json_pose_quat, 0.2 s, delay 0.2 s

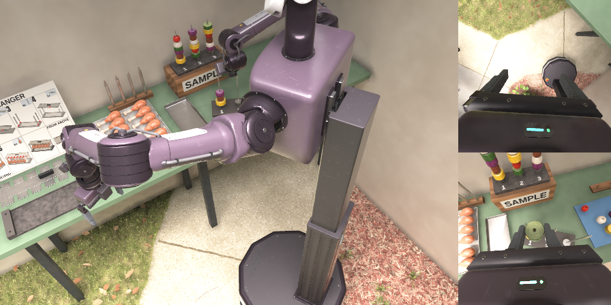R 500 -334 238, 54 -45 -71, -64 -77 0, 39. L 452 430 292, 0 0 -100, 0 -100 0, 110. Base. Camera -237 761 1245, 37 -54 -76, -86 -50 -7
{"right": {"position": [0.500, -0.334, 0.238], "rotation": [0.130, 0.871, -0.312, 0.356], "gripper": 0.039}, "left": {"position": [0.452, 0.430, 0.292], "rotation": [0.001, 1.000, 0.000, -0.001], "gripper": 0.110}, "base": [0.000, 0.000, 0.000]}

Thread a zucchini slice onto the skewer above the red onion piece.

{"right": {"position": [0.524, -0.317, 0.239], "rotation": [0.128, 0.872, -0.307, 0.359], "gripper": 0.030}, "left": {"position": [0.451, 0.431, 0.293]}}
